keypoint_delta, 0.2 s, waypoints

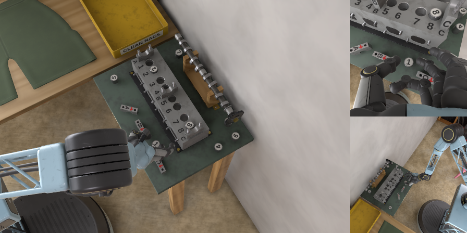R -94 1368 481, 40 74 54, 77 5 -64, 39, tips 0 -33 176, 30 60 178, 0 30 178, -30 -25 119. Base. Camera 2252, -1 92 39, 100 1 0

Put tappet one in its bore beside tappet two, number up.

R500504501500501499500501499t500499500i500501500m500501501r500500500 B500500500
